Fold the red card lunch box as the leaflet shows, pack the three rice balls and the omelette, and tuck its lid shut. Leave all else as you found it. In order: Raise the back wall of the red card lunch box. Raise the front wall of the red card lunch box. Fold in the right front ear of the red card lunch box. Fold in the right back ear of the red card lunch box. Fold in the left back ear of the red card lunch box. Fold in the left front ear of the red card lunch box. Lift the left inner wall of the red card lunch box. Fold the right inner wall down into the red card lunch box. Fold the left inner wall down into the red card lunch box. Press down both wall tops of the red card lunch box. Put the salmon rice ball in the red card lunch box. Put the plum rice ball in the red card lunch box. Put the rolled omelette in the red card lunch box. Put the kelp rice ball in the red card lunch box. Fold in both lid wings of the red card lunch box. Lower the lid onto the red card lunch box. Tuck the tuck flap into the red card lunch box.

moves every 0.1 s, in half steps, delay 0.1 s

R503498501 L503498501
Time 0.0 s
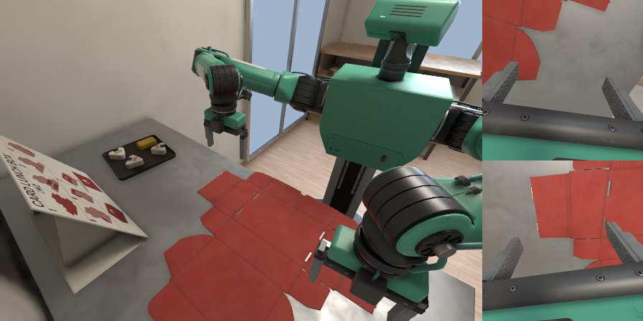C538 R491605391500600500584500446110e469564480 L548604286500600500584501446110e639562300

R503494501 L503496501
R503488501e500488496 L503488501e496492500
R503476501e500476496 L503476501e496480500
R503466501e500466496 L504466502e496470500
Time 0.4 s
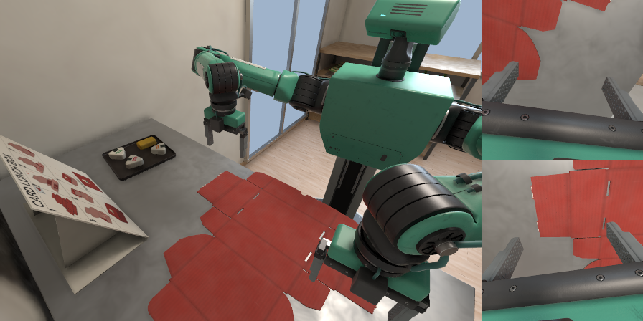C538 R491603391501600500584500446110e469563480 L548602286500600500584500446110e639561300

R504458502e500462496 L504460502e496464500
R503450501e500456496 L503450501e497456502
R503446501e500452496 L504444500e495454503
R503450501e500454496 L503450501e494458501
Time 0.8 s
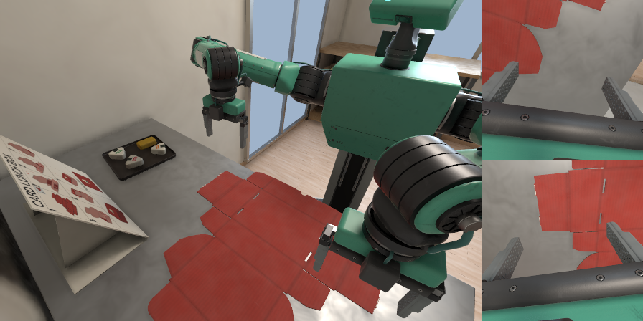C538 R491594391501600500584500446110e469555480 L548593286500600500584501446110e639552300

R503452501e500456496 L503454501e494460501
R503456501e500458496 L503458501e496462500
R503458501e500458496 L503458501e496462500
R504456500e500458496 L503456501e496460500
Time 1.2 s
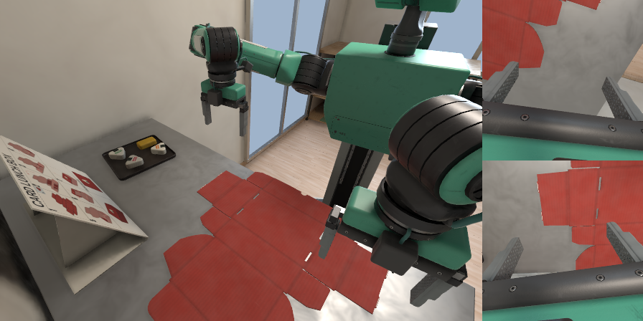C538 R490584391501600500584500446110e469545480 L548583286500600500584500446110e639543301

R504454500e500456496 L504454502e496460500
R504454502e500456496 L504454502e496460500
R504454502e500456496 L504454500e496458500
R503456501e500456496 L504456500e496458500
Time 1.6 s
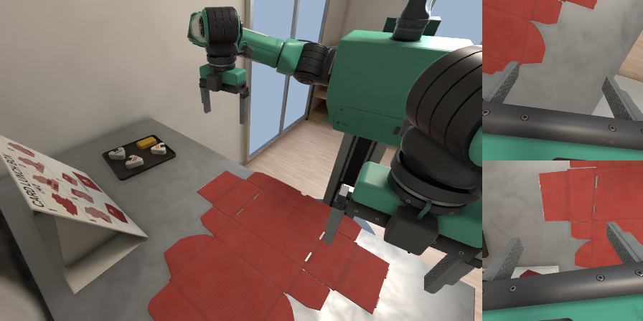C538 R491574391500600500584500446110e469533480 L548572286500600500584500446110e639531300

R503456501e500456496 L503456501e496460500
R503452501e500454496 L503454501e494458501
R503454501e500456496 L503456501e496458500
R503454501e500454496 L504454502e496458500
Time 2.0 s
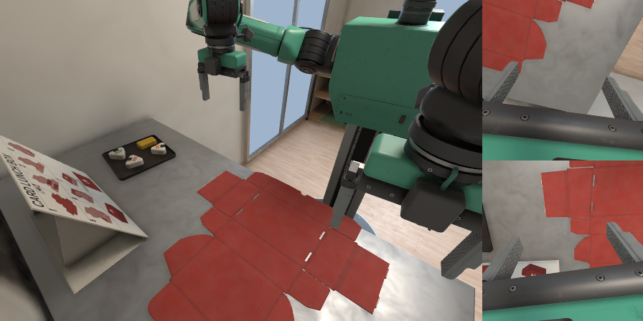C538 R491565391500600500584500446110e469526480 L548564286500600500584500446110e639524300

R503454501e500454496 L504454502e496458500
R504452500e500454496 L503452501e494456501
R505456501e500456496 L504456500e496460500
R504462502e498458497 L503464501e496462500
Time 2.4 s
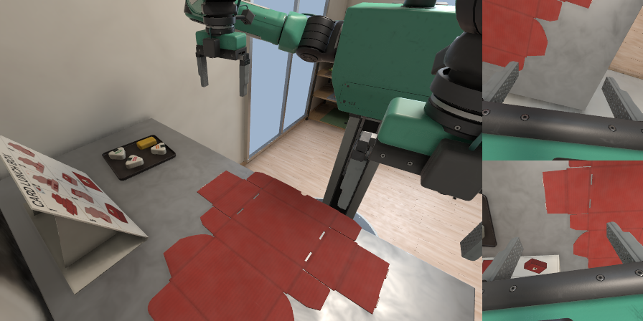C538 R491556391501600500584500446110e469517480 L548554286500600500584500446110e639514300

R503474501e499466498 L504474502e497470499
R503486501e500480496 L504486502
L504494500
hold
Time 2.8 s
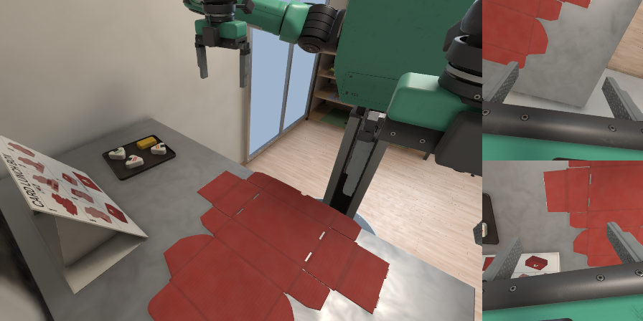C538 R491551391500600500584500446110e469510480 L548550286500600500584500446110e639508300

hold
hold
hold
B498493496
B495481489
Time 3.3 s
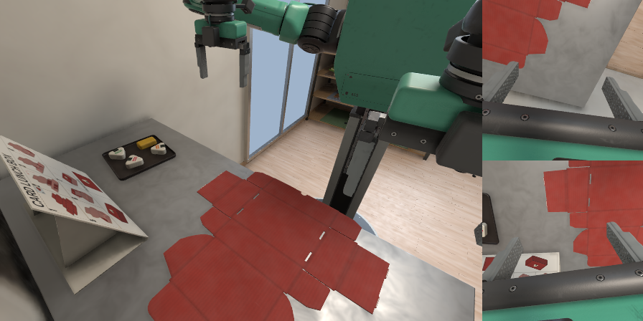C538 R491551391500600500584500446110e469510480 L548550286500600500584500446110e639508300

B490468482
B486457476
B484447470
R498498508 B483443467
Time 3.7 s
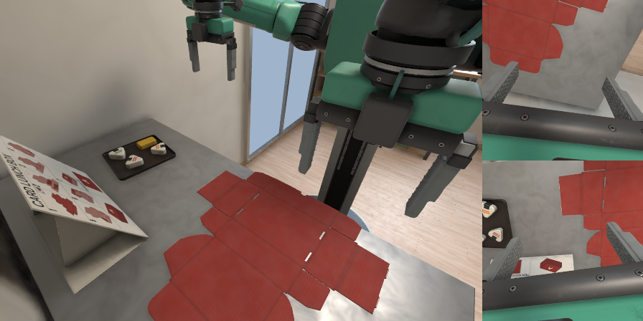C538 R478551411500600501581500441110e460510507 L529550302499600501581501441110e616507314

B482444468
B483448470
B487457475
B490467480
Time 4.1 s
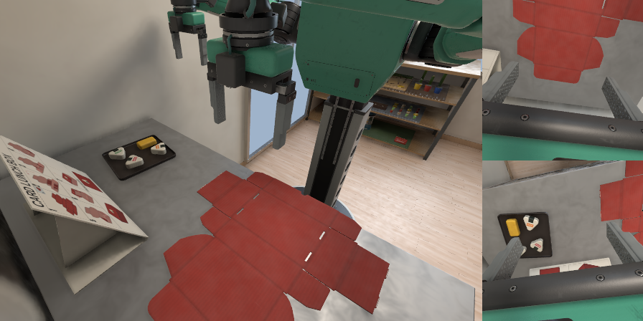C538 R461552441501600500576499435110e453510532 L502550329500600500576500435110e596508330

B494480488
hold
hold
hold
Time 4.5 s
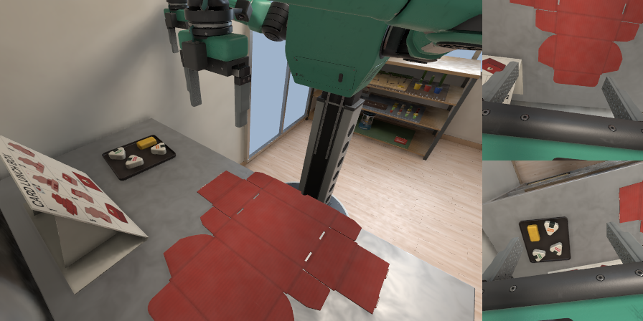C538 R455551455501600500573499432110e450509546 L492550342500600500573500432110e585508338

hold
hold
hold
hold
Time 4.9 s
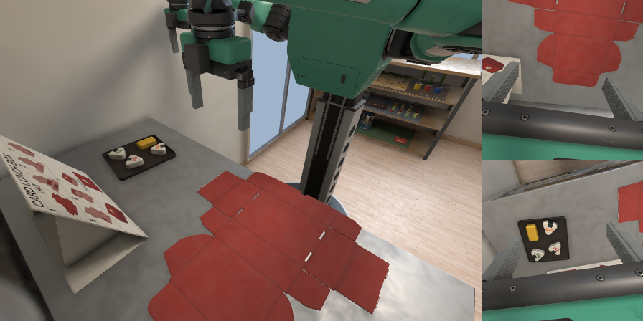C538 R455551455501600500573500432110e451510546 L492550341500600500573500432110e585508339

hold
hold
hold
L537532488500500500493
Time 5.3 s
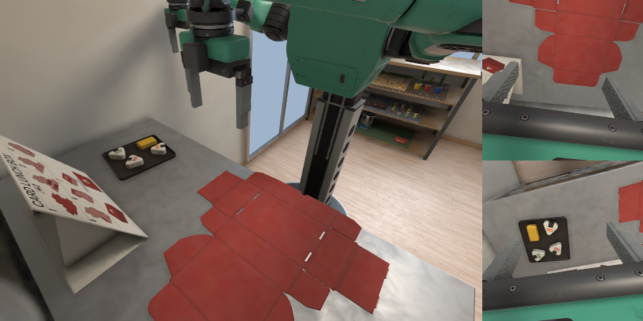C538 R455551454501600500573500432110e451510546 L493550341500600500573501432110e585508338

L570566473500498500486
L590584460
L588582461500498500493e580540463
L586582462500498500500e577536469
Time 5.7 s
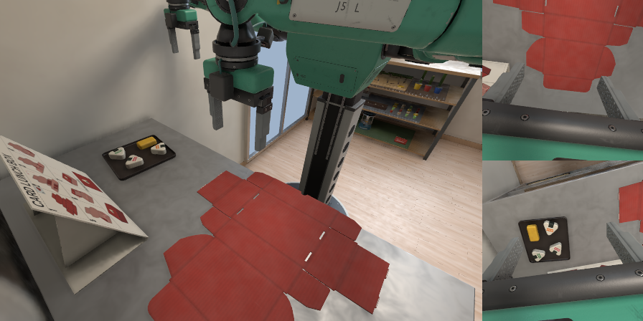C538 R455551455501600500573500432110e451510546 L504561336500600500574500433096e597514331

L584580465500498500492
L582578466
L584580465500498500493
L586582464
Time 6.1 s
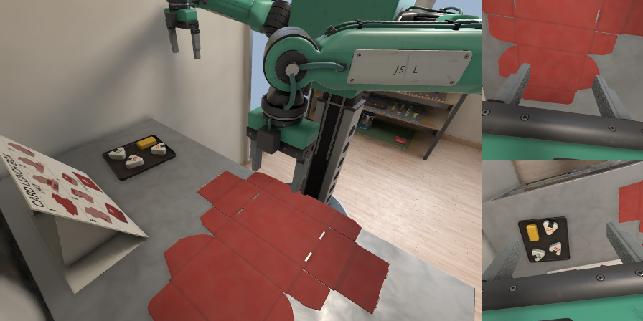C538 R455551455501600500573500432110e451510546 L522580328500600500575500434081e615522325

L585582463500498500493e572534493
L583580464e567530496
L582578466500498500493e564532500
L582580466e566532503
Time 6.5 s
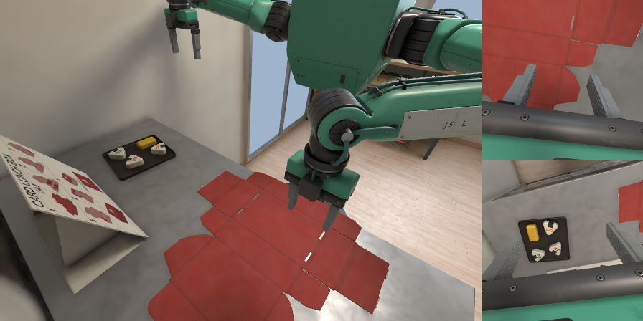C538 R456551454501600500573500432110e451510546 L540598320500600500576500435067e632530323

L579578466500498500500e556532505
L550546478
L518514494
hold
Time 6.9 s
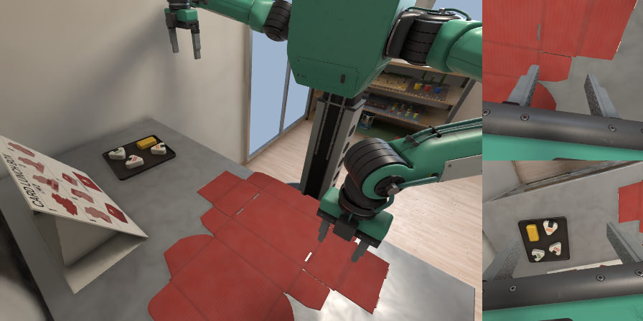C538 R456551454500600500573500432110e451510546 L555613313499600500576501436060e644536324

hold
hold
hold
L503496501
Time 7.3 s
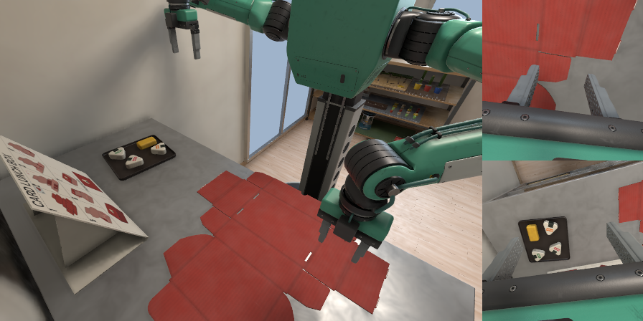C538 R455551454501600500573500432110e451510546 L554613313500600500576500435060e644536324

L502496503
L502496503
hold
hold
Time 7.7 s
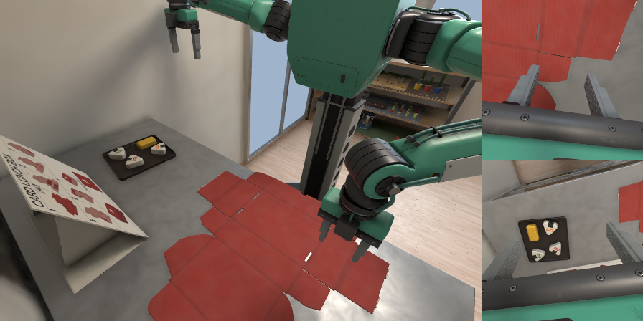C538 R456551454500600500573500432110e451510546 L554612313500600500576500435060e644536324

hold
R503498501
R507500496498502497500
R515504487496502493500
R525506476493504488500
R536508463490508483500
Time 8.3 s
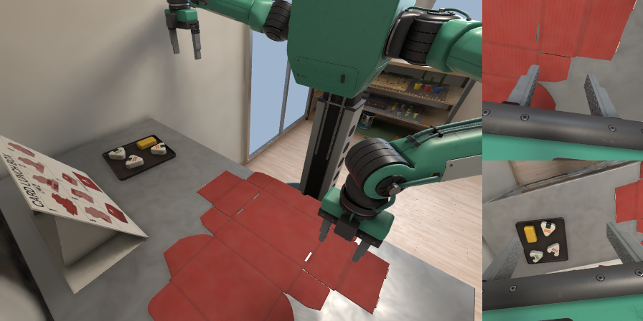C538 R457552452504600498572496431110e450510545 L554612313500600500576500435060e644536324

R546508452489510476500
R556508445488514472500
R566506434487518466500
R575504426485522458500
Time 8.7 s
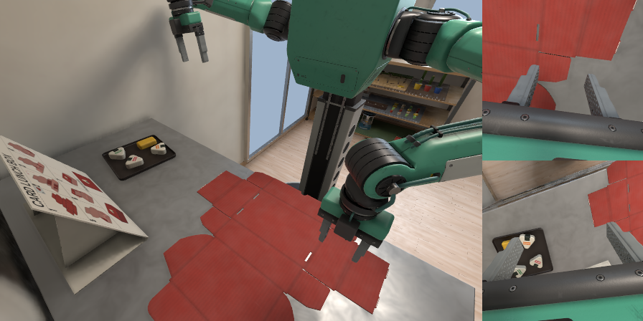C538 R466554443519598490565480426110e448510540 L554612313500600500576500435060e644536324

R583498420487526450500
R588490412489532444500e484514449
R592482403492536438500e485514442
R589474398498542432500
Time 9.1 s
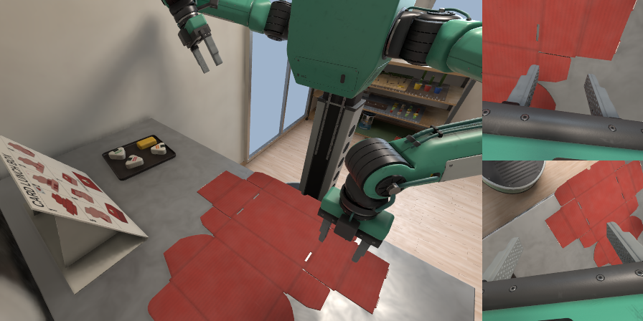C538 R483554425548584475538455419110e445512531 L554612313500600500576500435060e644536324

R583468392503546425500
R573462386510550418500
R558460384516554412500
R539464380525558407500
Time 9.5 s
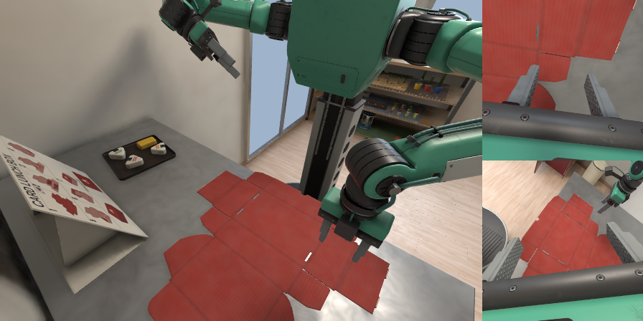C538 R500548401574551456483451414110e442519517 L555612313500600500576500435060e644536324

R520476378533560405500
R500492375541560400500
R485514377549562398500
R472538384555562399500
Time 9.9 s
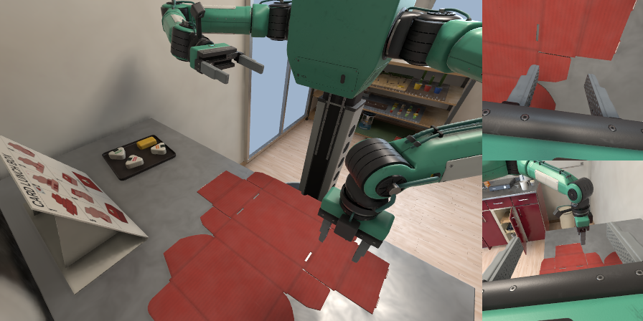C538 R504543374571512430429504429110e440532502 L555612313500600500576500435060e644536324

R466558393559560402500
R466570402560558408500
R473580414564556415500e522534425
R484588428565556421500e524518422
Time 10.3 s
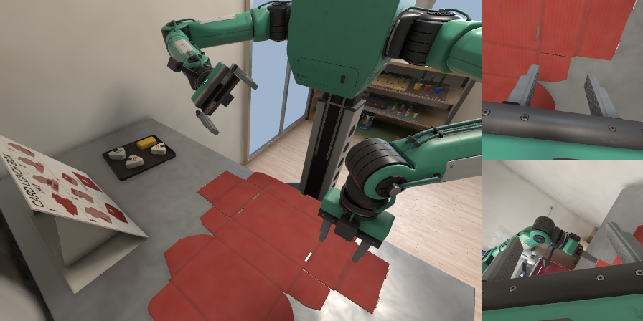C538 R497555351539506408439577479110e443545488 L555612313500600500576500435060e645536324

R495598447566554427500e527510420
R506600466566554434500e527504427
R518604487567554440500e531506426
R530602508565552449500e531504434
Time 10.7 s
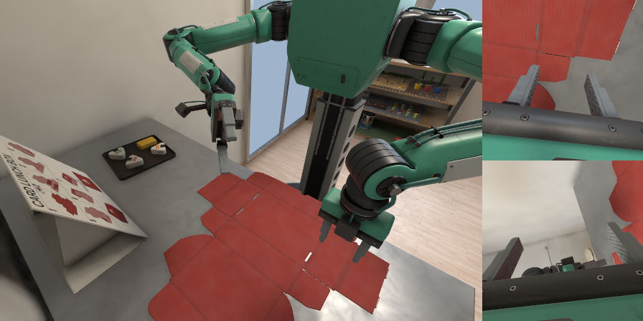C538 R496575338513538408493593537110e448548472 L555612313500600500576501435060e645536324

R537600525564550454500e534502434
R543588538561546462500e534502439
R546574547559544470500e534502443
R550562554558540476500e535502448
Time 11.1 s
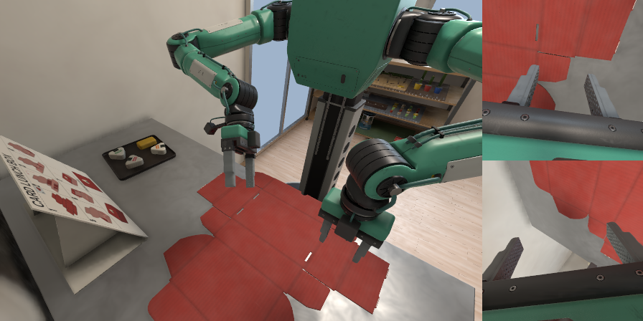C538 R505599343502577436547556569110e457549456 L555612313500600500576501435060e645536324

R551552561554536482500e533502453
R548542563550532487500e532500456
R541528559543528491500
R537518557538524494500
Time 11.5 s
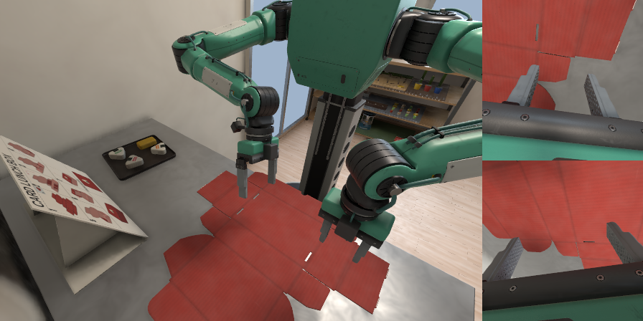C538 R514609353501594466568524569110e462549449 L555612313499600500576501435060e645536324

R534514552536520498500
R528508544530516499500
R522502534523512500500
R515500526516508500500
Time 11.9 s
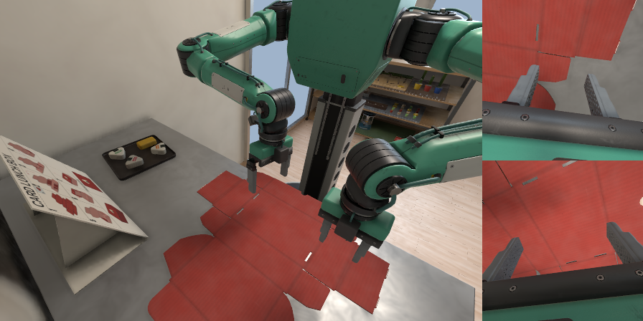C538 R522612364500600491579505561110e466550443 L555612313499600500576501435060e644536324

R510500517510506501500
R504498511
R501498506502500499500
hold
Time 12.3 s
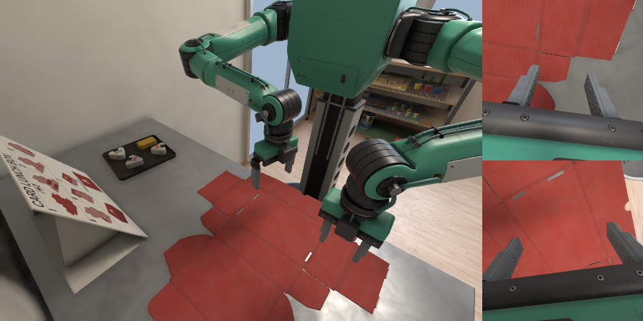C538 R524613367500600500582500557110e468550441 L555612313499600500576501435060e644536324

hold
hold
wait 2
R500496504
R500496507
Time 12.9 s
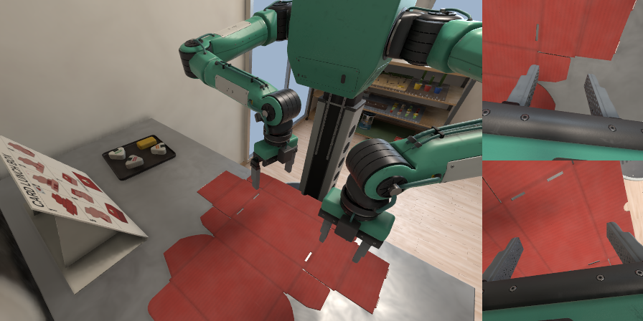C538 R524613367500600500582500557110e468550441 L555612313499600500576501435060e644536324

hold
R499498503
hold
R501504497500498500489 L497504499
R506536478500488500500 L486536480501500502500
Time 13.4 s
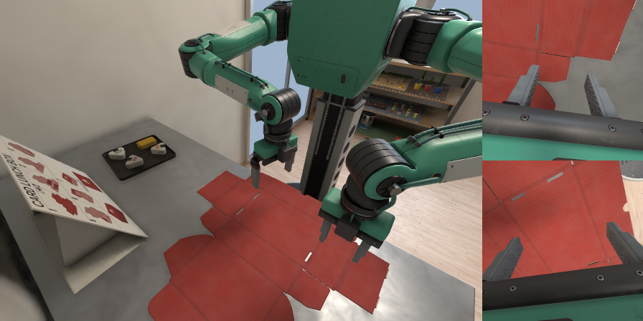C538 R524612368500600500582500557110e468550441 L555612313499600500576501435060e644536324

R510572457498476501482 L474572462504500502500
R512592445498472501500e552540463 L468590452505500504500
R510592446500472500496e557538463 L466590453504500507500
R509580460500478500500 L473582465503500505500
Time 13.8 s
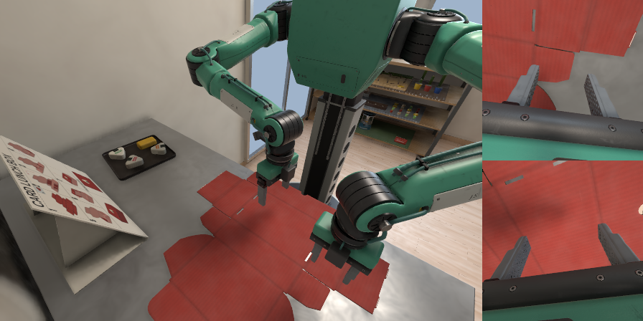C538 R526626359500600500573500568089e475556436 L550625306498600503576503436060e637542324

R506568478498486501500 L484570479
R502554492 L492554493499500503500e468532505
R502540499 L496540500e480522505
R501528502 L498528504e483516503
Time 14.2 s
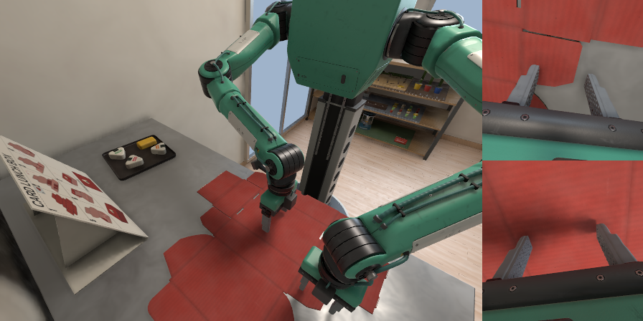C538 R527642353500600501564500576085e483563432 L546641300495600505576507436060e630551325

R499524503 L500524504
R499524503 L500526504
hold
hold
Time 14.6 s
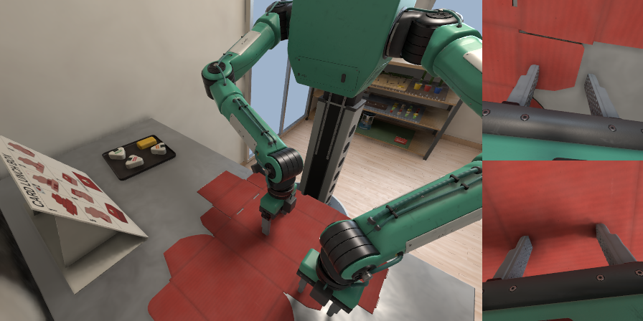C538 R527643353500600500565500576085e485565431 L545643300496600502576505436060e628552325

R499522503 L495520507
L489516513
R499520503 L483512519
L476508523
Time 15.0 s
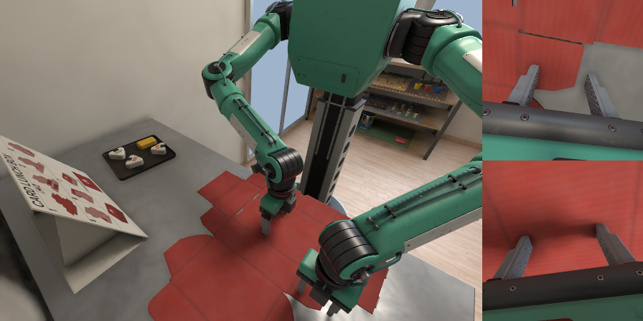C538 R527643353500600500565500576085e485565431 L545643300496600502576504436060e627552325

L474506527
L477502525
L484502516
L485500518
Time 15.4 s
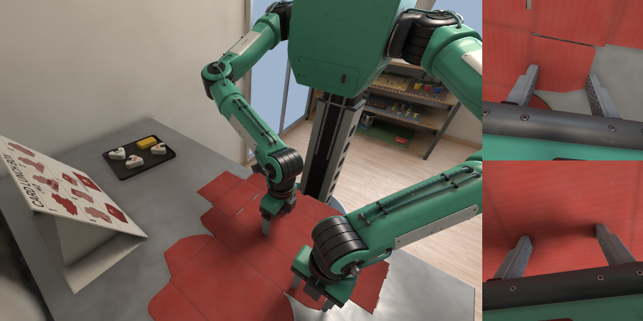C538 R527643353499600500565500576085e485565431 L543643302496600503577504436062e626552325

L485496518
L488490516
L488478516506500506500
L487466517508500507500
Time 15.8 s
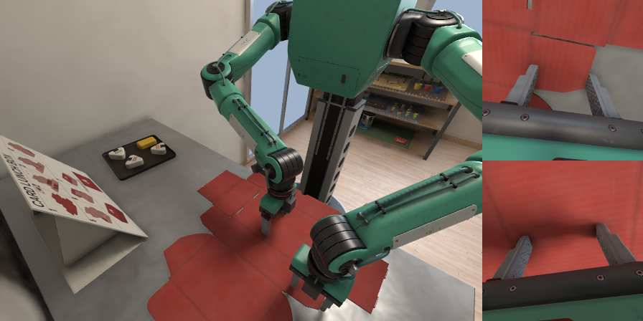C538 R527643353500600500565500576085e484565432 L542642302496600503576505436062e626551325

L483462519509500508500
L480464521508500509500
L480466521507500508500
L478470522508500507500e497492499
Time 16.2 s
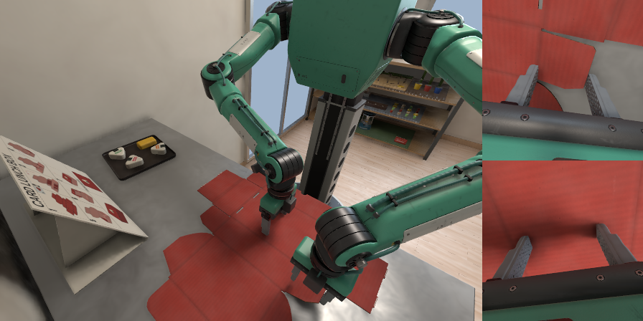C538 R527643353499600500565500576085e484565432 L541635304492599506576510436062e629549324

L483484519508500507500e497494499
L493498511507500508500
L510516497510500510500
L526530485512500514500
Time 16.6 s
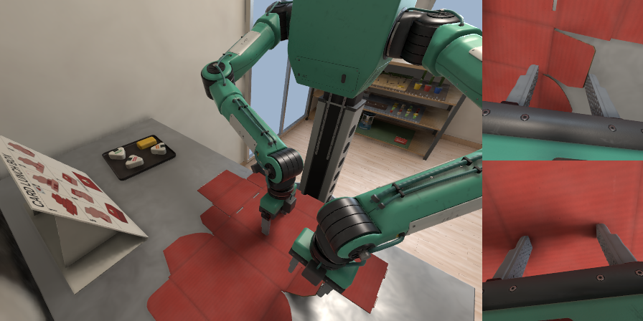C538 R527643353500600500565500576085e484565432 L539631305488599509576515436061e630548324

L527544482511500512500
L522544485508500509500
L510528494506500506500
L503510498
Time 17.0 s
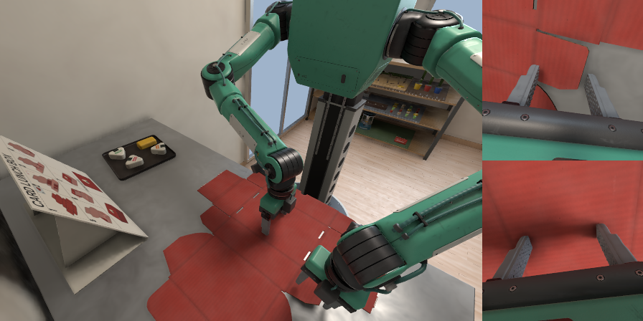C538 R527643353500600500565500576085e484565432 L544639302482597516574524437060e634553325

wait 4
L498500501
hold
L498500501
L498500501
hold
L497500502
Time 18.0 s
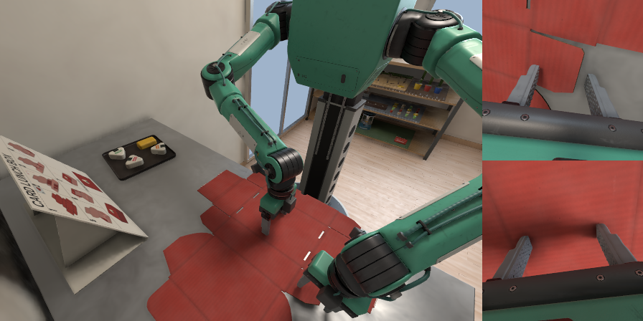C538 R527643353500600500565500576085e484565432 L544641301481597517574526438060e634554325

L487496510502500503500
L478492517506502506500
L478482517507502508500
L483472514508502509500
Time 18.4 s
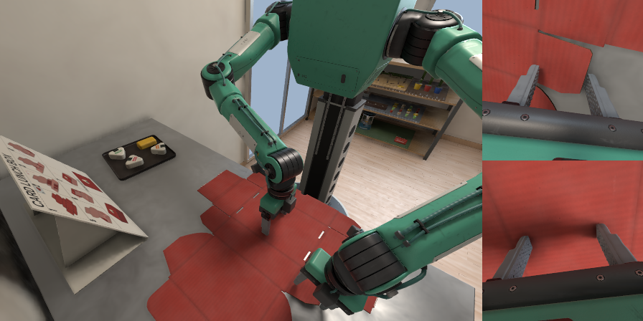C538 R527643353500600500565500576085e484565432 L542640303478596519573528438060e634555326

L479466516
L477470520501500502500e489486497
L472476523495500496500e479480496
L469482527493500492496
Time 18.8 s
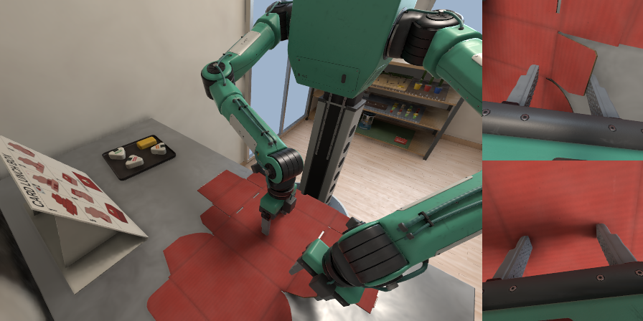C538 R527643353499600500565500576085e485565432 L538634306475594521572533438060e634553325

L470494524493502488500
L476506518495502484480
L483520507504504484500
L493528492516506484482
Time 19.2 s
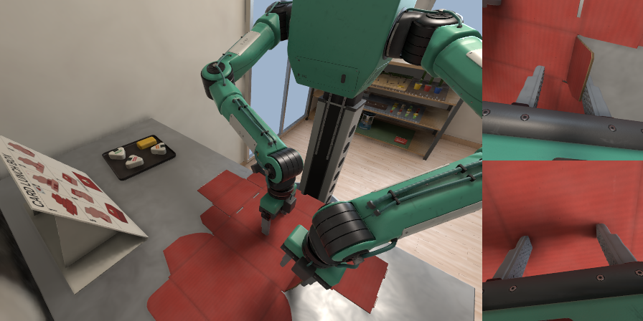C538 R527643353500600500565500576085e484565432 L533632310484597517574524436040e626551325

L499534487523506487500
L500532488524506489478
L500522493515504494500
L495508503506502499500
